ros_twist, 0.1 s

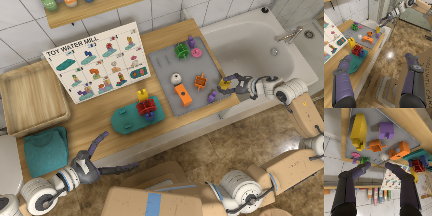R 423 -491 1007, 58 35 -73, -51 86 1, 34, tips 0 -26 146, 0 25 147. L 275 13 1215, 25 -82 -52, -89 -40 21, 126, tips 0 75 146, 0 -74 147. Base. Camera 141 -80 1880, 30 -12 -95, -37 -93 0

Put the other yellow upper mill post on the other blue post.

right_twist: {linear: {x: -0.021, y: -0.175, z: -0.054}, angular: {x: 0.06, y: -0.04, z: 0.28}}
right_gripper: {position: 0.034}
right_thumb: {thumb_x: 0.000, thumb_y: 0.000, thumb_z: 0.000}
right_index: {index_x: 0.000, index_y: 0.000, index_z: 0.000}
left_twist: {linear: {x: 0.000, y: 0.000, z: 0.000}, angular: {x: 0.00, y: 0.00, z: 0.00}}
left_gripper: {position: 0.126}
left_thumb: {thumb_x: 0.000, thumb_y: 0.000, thumb_z: 0.000}
left_index: {index_x: 0.000, index_y: 0.000, index_z: 0.000}
cmd_vel: {linear: {x: 0.000, y: 0.000}, angular: {z: 0.00}}
